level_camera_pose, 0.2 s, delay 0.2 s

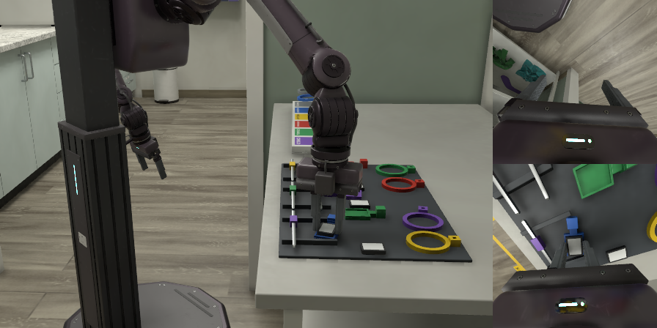R 145 456 961, 0 100 0, 94 0 -35, 30. L -327 667 1852, 22 96 19, -65 0 76, 110. Base. Camera 1305, 0 33 94, 100 1 0
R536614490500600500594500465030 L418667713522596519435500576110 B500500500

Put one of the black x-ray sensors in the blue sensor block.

R536614490500600500594500465040
